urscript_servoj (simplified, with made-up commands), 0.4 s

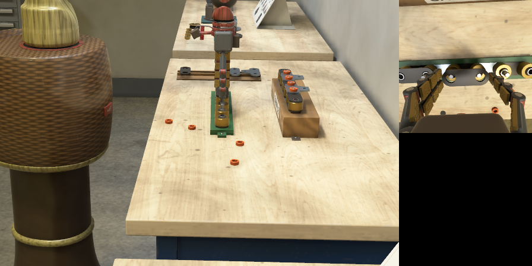R joints -14 18 36 100 1 26 1, 518 122 78, 1 1 -100, 21 -98 0, 100. Torso joints 328. Base. Camera 891 -1743 623, -22 92 -34, 97 23 1
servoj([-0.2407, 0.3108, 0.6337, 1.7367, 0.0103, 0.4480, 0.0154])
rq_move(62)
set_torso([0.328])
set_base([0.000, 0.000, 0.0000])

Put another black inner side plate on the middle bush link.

servoj([-0.2402, 0.3285, 0.6429, 1.7277, 0.0140, 0.4286, 0.0111])
rq_move(78)
set_base([0.000, 0.000, -0.0001])
